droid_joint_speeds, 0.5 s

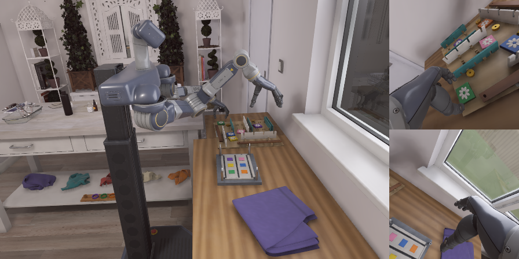R joints -55 83 43 79 -62 -97 -9, 557 -7 376, 0 0 -100, 100 0 0, 96, tips 15 -12 123, 21 106 124, 4 106 125, -13 107 122, -28 104 102. L joints 85 70 -80 37 102 -58 -60, 414 687 63, 0 0 -100, -100 0 0, 61, tips 15 -9 124, 24 -85 125, 6 -85 125, -10 -40 66, -22 -39 60. Torso joints 580. Base. Camera 266 -1129 755, -2 92 -40, 100 0 -5

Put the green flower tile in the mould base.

[0.00, 0.00, 0.00, 0.00, 0.00, 0.00, 0.00, 0.00, 0.000, 0.000, 0.000, 0.000, 0.000, 0.000, 0.000, 0.000, 0.000, 0.000, 0.000, 0.000, 0.000, 0.000, 0.000, -0.04, -0.06, 0.03, -0.08, -0.01, 0.03, -0.07, 0.36, 0.000, 0.000, 0.000, 0.000, 0.000, 0.000, 0.000, 0.000, 0.000, 0.000, 0.000, 0.000, 0.000, 0.000, 0.000, 0.000, 0.000, 0.000, 0.000]
